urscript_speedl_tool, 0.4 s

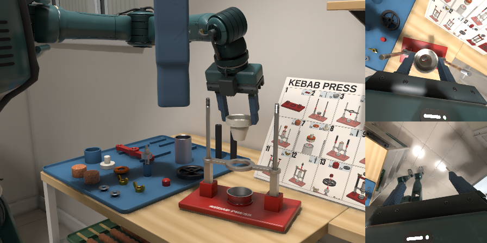R -9 43 326, 0 100 0, 3 0 -100, 110. L 121 205 876, 17 94 31, 87 0 -50, 58. Base. Camera 425, -1 24 97, 100 2 0

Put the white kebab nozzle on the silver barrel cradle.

speedl(in_tool([0.000, 0.000, 0.000, 0.00, 0.00, 0.00]), a=5) # right
rq_move(0) # right
speedl(in_tool([-0.036, 0.008, 0.080, 0.00, 0.00, 0.00]), a=5) # left
rq_move(141) # left
set_base([0.000, 0.000, 0.000])
